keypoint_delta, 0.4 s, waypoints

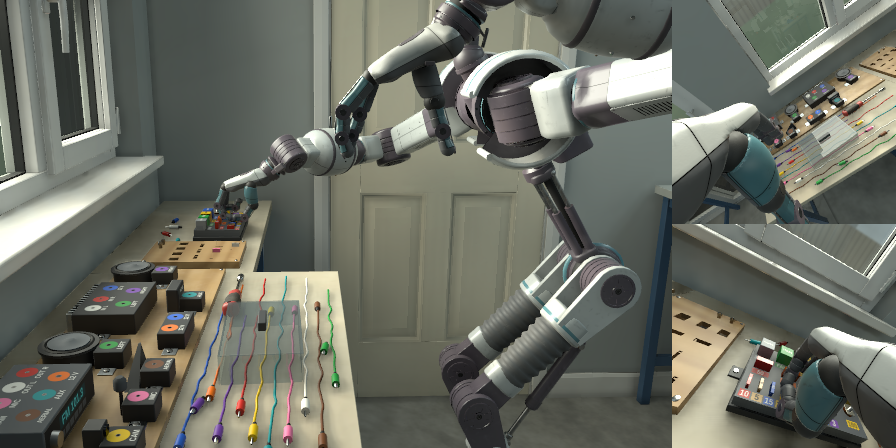R -292 448 1765, -21 97 -12, -98 -20 10, 0, tips 24 51 131, 28 64 134, 9 54 85. L 88 117 920, 0 100 0, 100 0 -1, 119, tips 22 14 152, 30 -130 154, 6 -130 154. Base. Camera 487, 0 25 97, 100 0 0

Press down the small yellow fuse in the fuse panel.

R498491500501500500501500500t505525484i506475482m500500495 L496500501502500500502501500 B500500500
